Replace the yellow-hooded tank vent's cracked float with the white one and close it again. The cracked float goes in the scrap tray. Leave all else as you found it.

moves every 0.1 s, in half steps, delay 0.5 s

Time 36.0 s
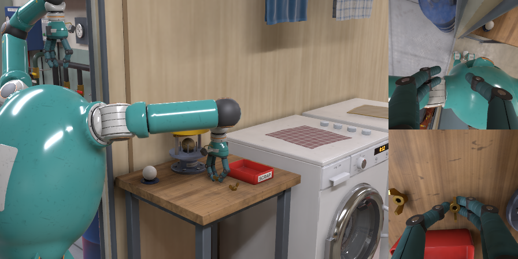C515 R521665682500600500432500573011t500486645i512512646m488515646e523585610 L380556680500600501582500443046t500532645i512469647m488469647e328531722

R500492500t500496500i500503500m500503500
R500472500t500496500i500504500m500504500
R500448500t500487500i500513500m500512500
R499424502t500486500i500515500m500512500
R496408502
R494398506t500494500i500508500m500505500e495458497
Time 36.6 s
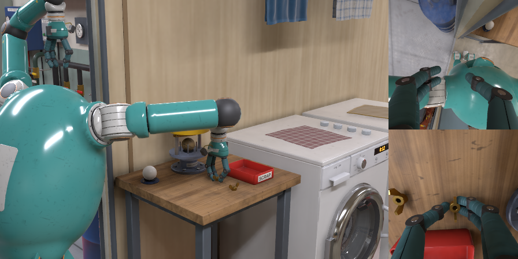C515 R521665682500600500432500573015t500484645i512514646m488517647e523585610 L380556680500600501582500443046t500532645i512469647m488469647e328531722

R492396509e492454505
R489398514
R484402518
R479404527
R474406534
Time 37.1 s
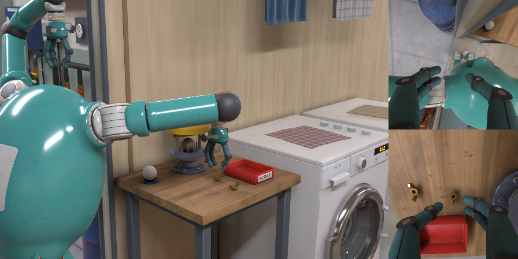C515 R521647683500600500432500574043t500470645i512528646m488530647e523576608 L380556680500600501582500443046t500532645i512469647m488469647e328531722

R467410541
R462418547e476466558
R452430558e469466568
R447444566e462470576
R442470575e458482580 Le503506502
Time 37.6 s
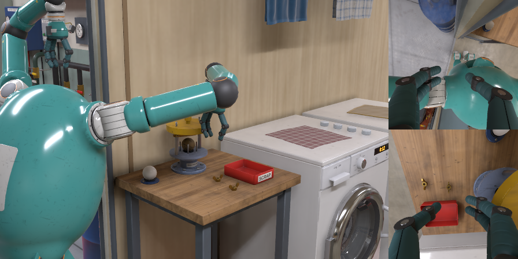C515 R517619688500600500432500574046t500468645i512531646m488531647e520567615 L380556680500600501582500443046t500532645i512469647m488469647e328531722

R441490576500498500500
R446520568
R456538555
R474562534
R490568515
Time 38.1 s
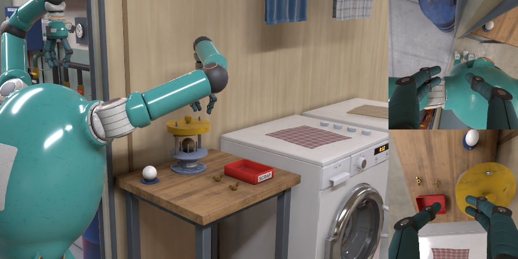C515 R505600703500600500432500574046t500468645i512531646m488531647e511559633 L380556680500600501582500443046t500532645i512469647m488469647e327531722

R498556503
R500536500
R500516500e502498497
Re500494496
hold
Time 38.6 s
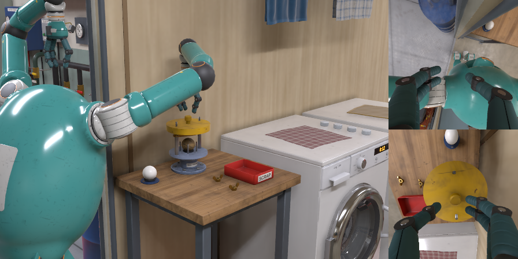C515 R493610717500600500432500573046t500468645i512531646m488531647e506565645 L380556680500600501582500443046t500532645i512469647m488469647e328531722

hold
R503502499t500504500i500497500m500496500
R503504499t500511500i500489500m500488500
R500504500500502500500t500511500m500488500
Rt500511500i500489500m500488500
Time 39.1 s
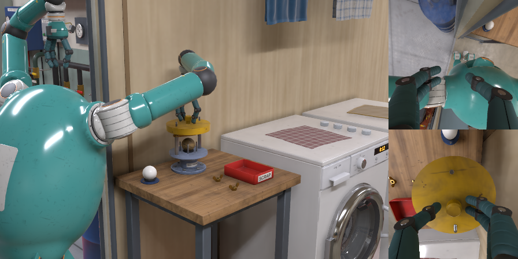C515 R493616718500600500432500573046t500468645i512531646m488531647e506566644 L380556680500600501582500443046t500532645i512469647m488469647e328531722

R500500500t500511500i500489500m500489500
Rt500504500i500490500m500500499
Rt500508497i500496499m500492497
Rt500517491i500490495m500485493
Rt500521489i500487493m500481492
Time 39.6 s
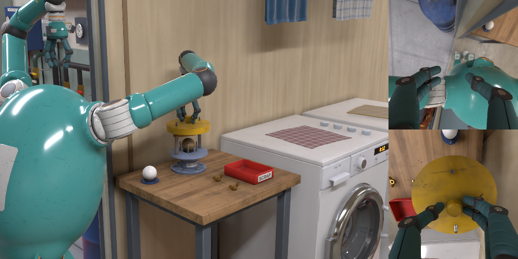C515 R493617718500600500432500574027t500478645i512522646m488521647e507567644 L380556680500600501582500443046t500532645i512469647m488469647e328531722

hold
Rt500521491i500485494m500480493
hold
R499496502
R499494502
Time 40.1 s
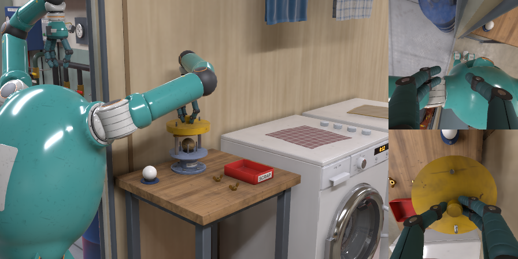C515 R493617718500600500432500574018t500483645i512517646m488518647e507567644 L380556680500600501582500443046t500532645i512469647m488469647e328531722

hold
Rt500524488i500483493m500478491
Rt500527486i500481492m500476489
Rt500529484i500479491m500474488
R500484500
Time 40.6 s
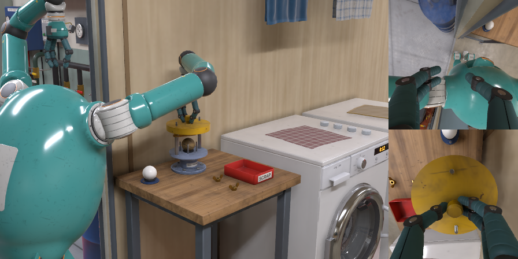C515 R493617718500600500432500574017t500483645i512516646m488518647e506567644 L380556680500600501582500443046t500532645i512469647m488469647e328531722

R498460499
R498438499
R498426499
R500430493
R502442482
R506460457
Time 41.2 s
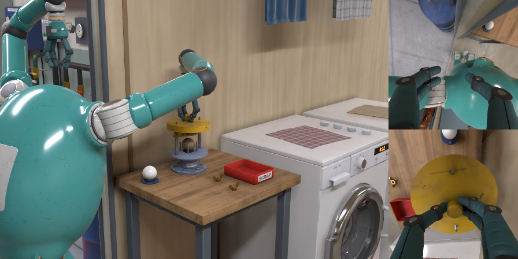C515 R493613718500600500432500574016t500484644i512516645m488517647e506565645 L380556680500600501582500443046t500532645i512469647m488469647e328531722

R509480428e536484435
R514502405
R514520398
R512532397
R513538400
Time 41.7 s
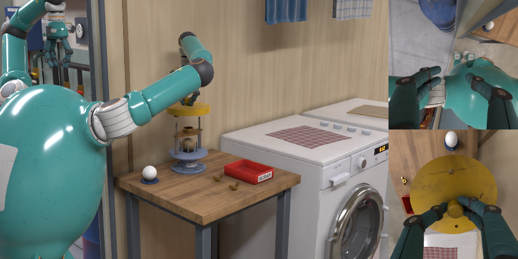C515 R494597713500600500432500574016t500484644i512516645m488517647e505558642 L380556680500600501582500443046t500532645i512469647m488469647e328531722

R514544402
R514550402
R511552406e510510400
R512556409
R512560413
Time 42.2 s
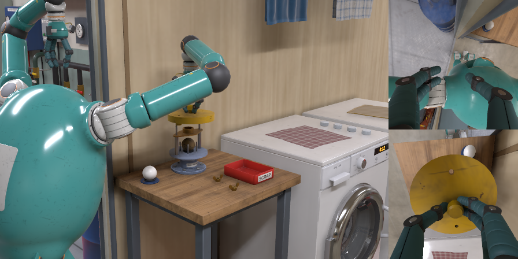C515 R497603687500600501432500574016t500484644i512516645m488517647e517560616 L380556680500600501582500443046t500532645i512469647m488469647e328531722

R512564416
R510570419
R510574426
R508582434498500499500
R507588443
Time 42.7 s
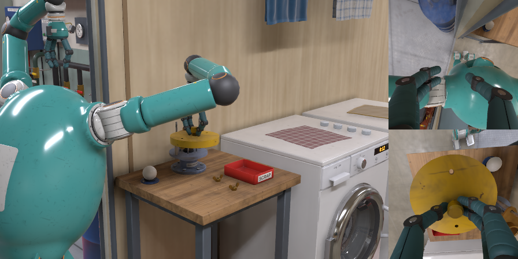C515 R501619661500600500432500574016t500484644i512516645m488517647e520565589 L380556680500600501582500443046t500532645i512469647m488469647e328531722

R506588459
R503580476
R502562489t500527485m500473487
R500538496
R500518500
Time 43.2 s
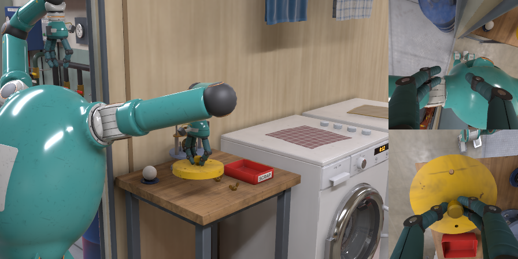C515 R503641642500600500432500574016t500484644i512516645m488517647e516567570 L380556680500600501582500443046t500532645i512469647m488469647e328531722

hold
hold
hold
hold
R500498500
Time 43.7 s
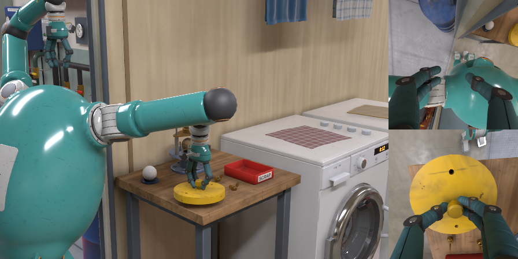C515 R504656638500600500432500573016t500484644i512516645m488517647e517570570 L380556680500600501582500443046t500532645i512469647m488469647e328531722

R500500500
hold
hold
hold
Rt500514494i500489496m500486495
Rt500499500i500499500m500499500
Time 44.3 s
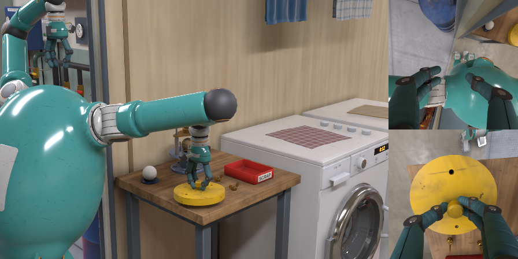C515 R504656638500600500432500573016t500484644i512516645m488517646e517570570 L380556680500600501582500443046t500532645i512469647m488469647e328531722

R500496500t500499500i500501500m500501500
R500490500t500498500i500503500m500503500
R500470500t500498500i500504500m500504500
R501446503t500493500i500508500m500508500
R498424515t500483500i500518500m500516499
R496412533t500483501i500517501m500516500
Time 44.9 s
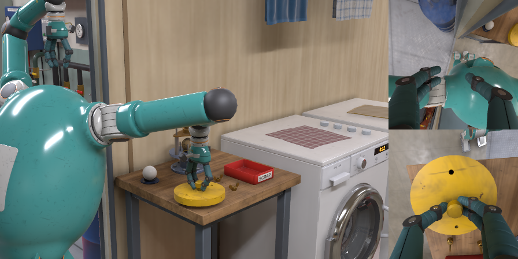C515 R504656638500600500432500573020t500481645i512517646m488518647e517570570 L380556680500600501582500443046t500532645i512469647m488469647e328531722

R491414556i500513500e515488544
R490422574t500494500i500506500
R489430582
R487440589
R489444594t500499500
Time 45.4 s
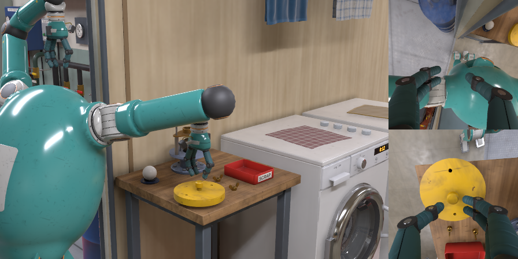C515 R503640642500600500432500573048t500467645i512532646m488533647e516567570 L380556680500600501582500443046t500532645i512469647m488469647e328531722

R486450598
R485456599
R486460602e487488605
R487466605e480486601
R487474605
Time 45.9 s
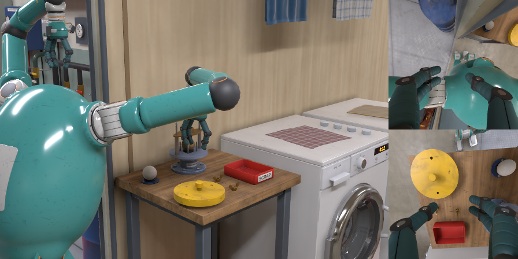C515 R500621665500600499432501574060t500461645i512538646m488538647e521566593 L380556680500600501582500443046t500532645i512469647m488469647e328531722

R486480606
R486496606
R487512600
R489530585
R494550555
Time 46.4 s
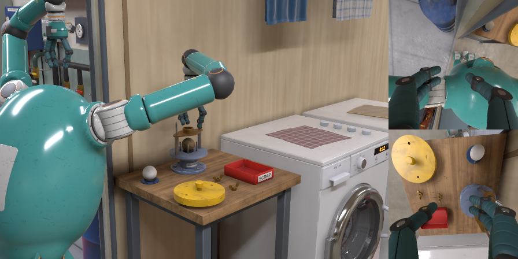C515 R497611693500600499432501574060t500461645i512538646m488538647e517563622 L380556680500600501582500443046t500532645i512469647m488469647e328531722

R498564529503500499500e495526520
R501558510e503520507
R501538503
R500516500
hold
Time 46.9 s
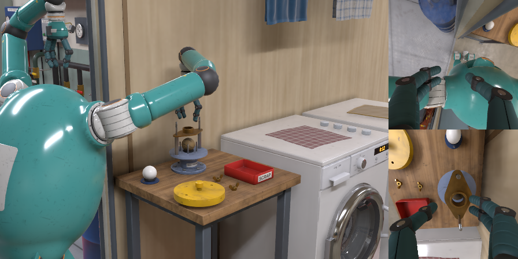C515 R493616716500600499432501574060t500461645i512538646m488538647e507567644 L380556680500600501582500443046t500532645i512469647m488469647e328531722

hold
hold
R500502500t500508500i500492500m500491499
Rt500512500i500488500m500488499
R500502500t500512500i500488500m500488500
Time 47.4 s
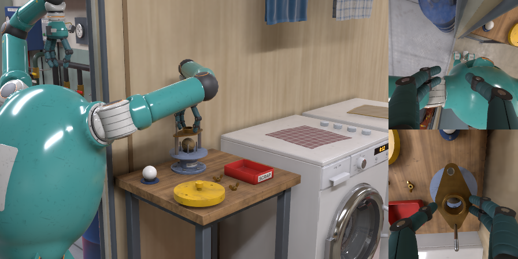C515 R493626718500600500432500573060t500461645i512538646m488538647e508571644 L380556680500600501582500443046t500532645i512469647m488469647e328531722

Rt500503500i500498500m500498500
Rt500512497i500491498m500491498
Rt500524491i500482494m500482494
Rt500531487i500476492m500475492
hold
Rt500530487i500476492m500474492
Rt500528489i500478493m500476493
R500496500t500522492i500483495m500481495
R500476500t500521493m500482495
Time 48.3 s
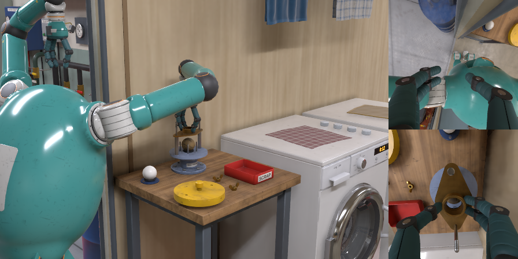C515 R493626718500600500432500573038t500473645i512527646m488527646e508571644 L380556680500600501582500443046t500532645i512469647m488469647e328531722

R500452500
R498432499t500524491i500480494m500479493
R498424499t500528489i500478493m500477492
R499418494t500530487i500476492m500474491
R497420486e491462492
R496436469e503466476
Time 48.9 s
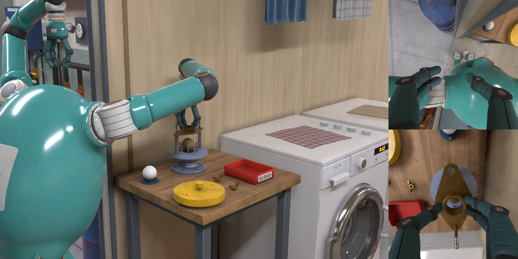C515 R493621718500600500432500574038t500473645i512527646m488527646e507569644 L380556680500600501582500443046t500532645i512469647m488469647e328531722

R491458450e517478461
R489490430e532492440
R490520418e541502427
R491546416
R489562423
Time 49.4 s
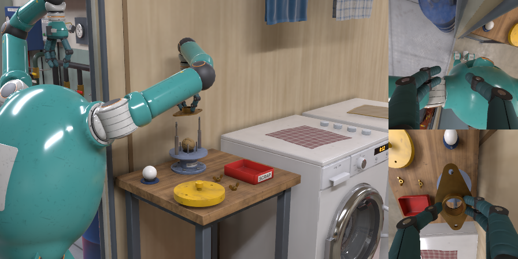C515 R493602715500600500432500574037t500473645i512526646m488527646e505560642 L380556680500600501582500443046t500532645i512469647m488469647e328531722

R490576433
R491584443
R494590454
R494594461e515528469
R494596468
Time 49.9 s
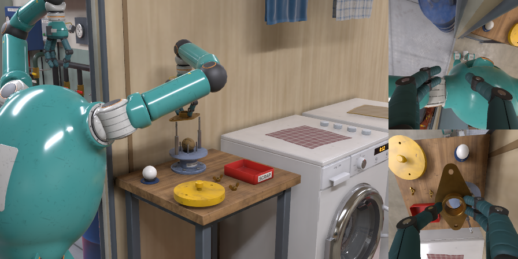C515 R490609694501600500432500573037t500473645i512526646m488527646e515562625 L380556680500600501582500443046t500532645i512469647m488469647e328531722

R497596475
R498600480
R498596487
R499586494
R499570497e501528510
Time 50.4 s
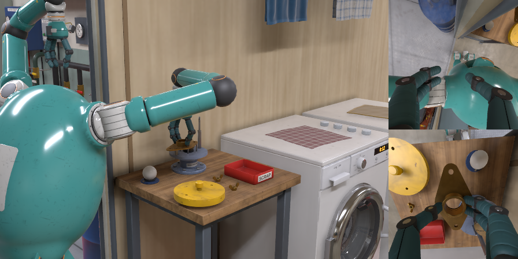C515 R488634682500600500432500573037t500473645i512526646m488527646e521571614 L380556680500600501582500443046t500532645i512469647m488469647e328531722

R499546497
R500524500
R499508502
hold
hold
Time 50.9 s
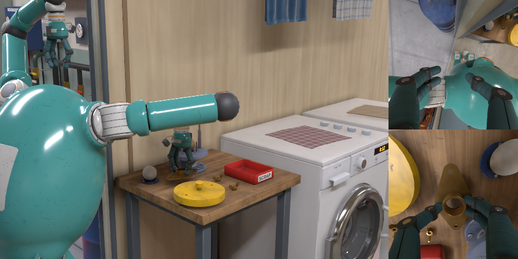C515 R488659678500600500432500573037t500473645i512526646m488527646e522582615 L380556680500600501582500443046t500532645i512469647m488469647e328531722

Rt500523492i500482495m500480494
R500500500t500508498i500494499m500493499
R500498500t500499500i500501500m500501500
R501492498t500498500i500502500m500502500
R501470498t500497500i500503500m500503500
R500444500t500497500i500504500m500504500
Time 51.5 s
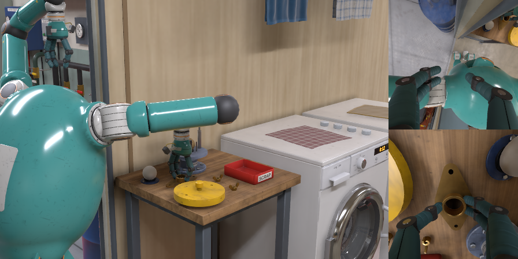C515 R487662678500600500432500573038t500473645i512527646m488527646e522583615 L380556680500600501582500443046t500532645i512469647m488469647e328531722

R501416503t500488500i500512500m500511500
R501398506
R501390510501500503500m500508500e494450491
R502392515502500504500e492450495
R505392526504500505500
R504398535506500506500
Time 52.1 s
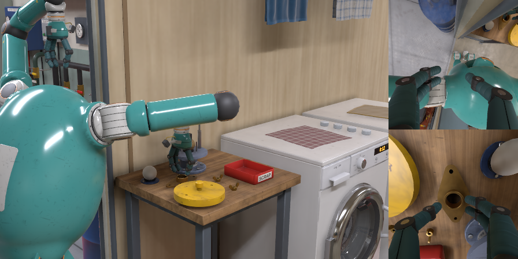C515 R488651678500600500432500573049t500467645i512532646m488533647e522578613 L380556680500600501582500443046t500532645i512469647m488469647e328531722

R506406551509498508500
R511418566511500512500
R514448579515500514500
R515482589517500515500
R516522592517500515500e492522542
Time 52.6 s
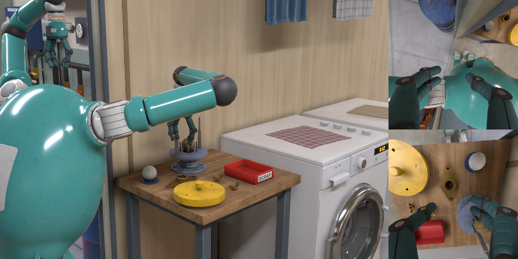C515 R488622684496600504432495573065t500459645i512540646m488540647e520567613 L380556680500600501582500443046t500532645i512469647m488469647e328531722

R515554585516500512500
R513580567513500510500
R508596547510500506500
R506602525507502504500
R504594509e506540499
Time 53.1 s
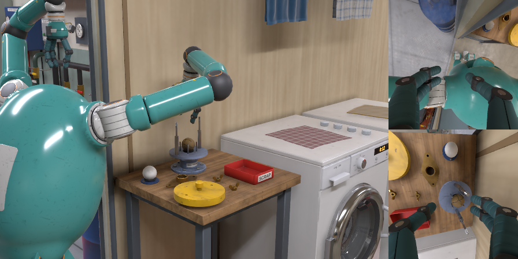C515 R492612706483597516434477571065t500459645i512541646m488540647e517567625 L380556680500600501582500443046t500532645i512469647m488469647e328531722

R501570503
R498544499
R498522499
hold
hold
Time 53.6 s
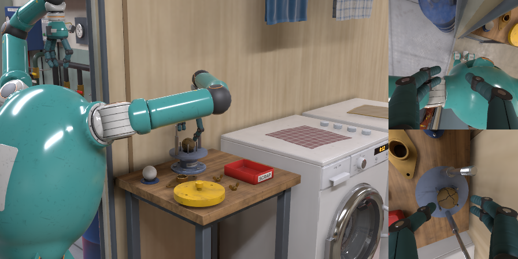C515 R494636717477595523436468570065t500459645i512541646m488540647e517580630 L380556680500600501582500443046t500532645i512469647m488469647e328531722

hold
Rt500509500i500492500m500492500
R500502500t500502500i500499500m500499500
Rt500505500i500496500m500496500
Rt500505500i500495500m500495500
Rt500505500i500495500m500495500
Rt500504500i500495500m500495500
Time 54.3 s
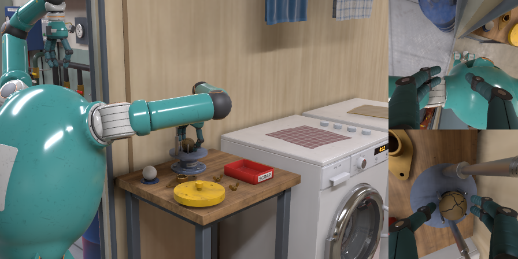C515 R493642718478595524436468570063t500460645i512540646m488540647e518583630 L380556680500600501582500443046t500532645i512469647m488469647e328531722

Rt500499500i500495500m500495500
Rt500501500i500499500m500499500
R500496500t500506499i500497499m500497499
R501474498t500511498i500496499m500495499
R501448498t500512498i500494499m500493499
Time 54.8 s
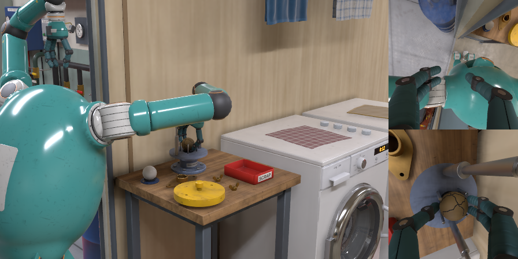C515 R493642718478595524436468570050t500466645i512533647m488533647e518583630 L380556680500600501582500443046t500532645i512469647m488469647e328531722

R504424498i500493499m500492499
R509414496498498499500i500492499
R531426488496498495500e496460495
R553452479493500493500e498468492
R577480470491500492500e503486483
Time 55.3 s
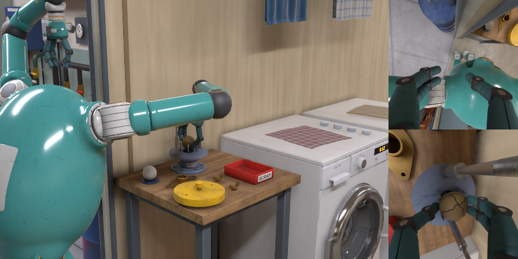C515 R494637717478595524436468570048t500468645i512532646m488532647e518581629 L380556680500600501582500443046t500532645i512469647m488469647e328531722

R592502465489500491500e505496484
R599524462489500488500e507506485
R598530464489500488500e505506489
R595542465489500488500
R592548465489502488500
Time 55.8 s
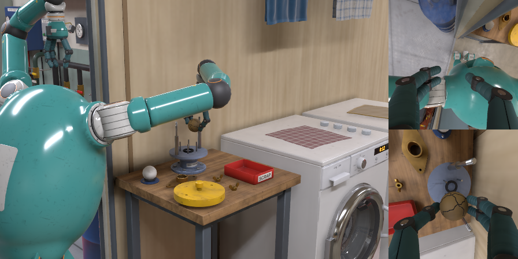C515 R505621713482596519434474570048t500468645i512532646m488532647e517573627 L380556680500600501582500443046t500532645i512469647m488469647e328531722

R589552466489502488500
R586556468490500489500
R578562473490500489500
R567564476491500492500
R546554484494500494500
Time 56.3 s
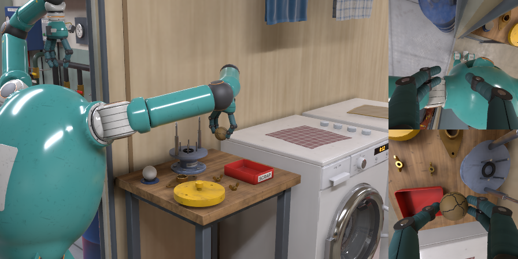C515 R531630703492599509432488573048t500468645i512532646m488532647e519576625 L380556680500600501582500443046t500532645i512469647m488469647e328531722

R523538493
R508520498499500497500e499502502
hold
R500498500
hold
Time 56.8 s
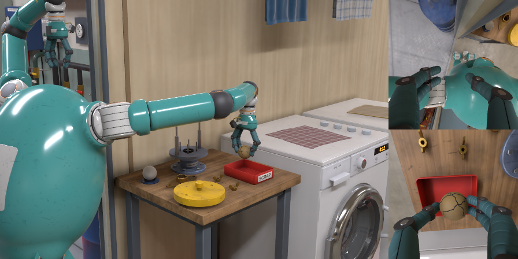C515 R550646695499600500432499573048t500468645i512532646m488532647e518583628 L380556680500600501582500443046t500532645i512469647m488469647e328531722

hold
R500518500
R500538500
R499548502
R499544502
R500532500
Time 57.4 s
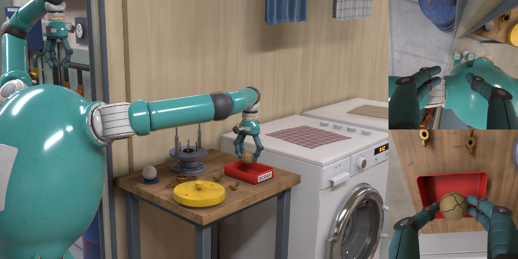C515 R551648695500600500432500573048t500468645i512532646m488532647e518584628 L380556680500600501582500443046t500532645i512469647m488469647e328531722

R500520500
hold
R500502500
hold
hold
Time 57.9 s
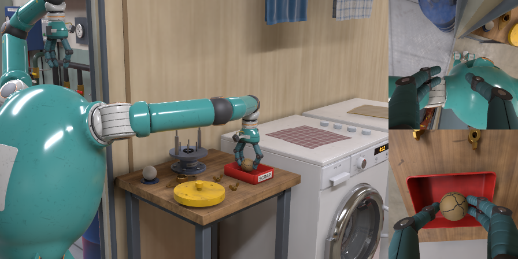C515 R551658695500600500432500573048t500468645i512532646m488532647e518589629 L380556680500600501582500443046t500532645i512469647m488469647e328531722

Rt500505499i500496499m500496499
R500498500t500501500i500499500m500499500
R500496500t500498500i500502500m500502500
R500490500t500497500i500503500m500503500
R498472499t500496500i500504500m500504500
R498450499t500492500i500508500m500508500
R494424499t500488500i500511500m500511500
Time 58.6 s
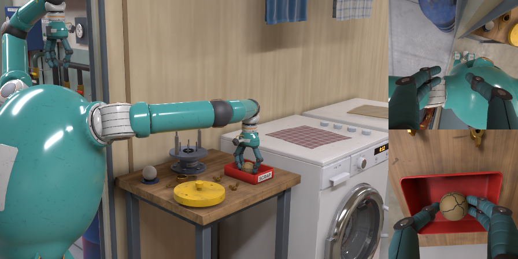C515 R551660695500600500432500573049t500467645i512533646m488533647e518590629 L380556680500600501582500443046t500532645i512469647m488469647e328531722

R485408498e502450489
R464408494t500494500e504444479
R441416492
R426430490
R416442488
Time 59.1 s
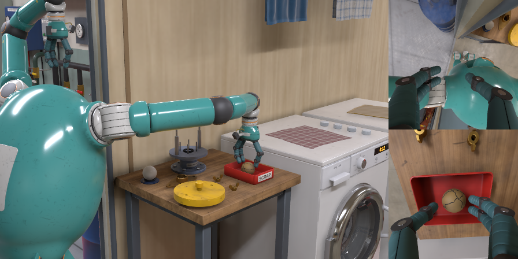C515 R551649695500600500432500573065t500459645i512540647m488540647e519585627 L380556680500600501582500443046t500532645i512469647m488469647e328531722

R409454488
R404460488
R400470487
R398476486
R398484486e497480498
